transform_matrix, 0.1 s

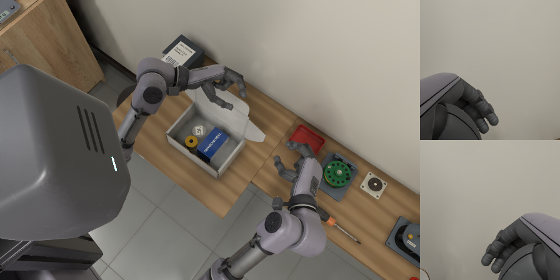R 564 -88 327, 21 79 -58, 94 0 34, 30, tips 15 24 124, 22 69 125, 5 69 125, -11 40 66, -27 38 60. L 565 99 356, 21 -79 -57, -94 0 -34, 30, tips 15 -24 124, 22 -70 125, 5 -69 125, -11 -40 67, -27 -38 60. Base. Camera 230 -157 1132, 25 26 -93, 74 -67 1
right matrix: -0.272 0.939 0.208 0.564 0.616 0.004 0.787 -0.088 0.739 0.343 -0.580 0.327; gripper: 0.030; thumb: 0.015 0.024 0.124; index: 0.022 0.069 0.125; middle: 0.005 0.069 0.125; ring: -0.011 0.040 0.066; little: -0.027 0.038 0.060
left matrix: -0.270 -0.939 0.212 0.565 -0.611 -0.003 -0.792 0.099 0.744 -0.343 -0.573 0.356; gripper: 0.030; thumb: 0.015 -0.024 0.124; index: 0.022 -0.070 0.125; middle: 0.005 -0.069 0.125; ring: -0.011 -0.040 0.067; little: -0.027 -0.038 0.060
base: 0.000 0.000 0.000

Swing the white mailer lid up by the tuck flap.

right matrix: -0.272 0.939 0.208 0.564 0.616 0.004 0.788 -0.086 0.739 0.343 -0.580 0.326; gripper: 0.029; thumb: 0.015 0.025 0.124; ring: -0.011 0.040 0.065; little: -0.027 0.038 0.059
left matrix: -0.270 -0.939 0.211 0.565 -0.611 -0.002 -0.791 0.100 0.744 -0.343 -0.574 0.356; gripper: 0.031; ring: -0.011 -0.039 0.066; little: -0.027 -0.037 0.059
base: 0.016 0.032 0.094
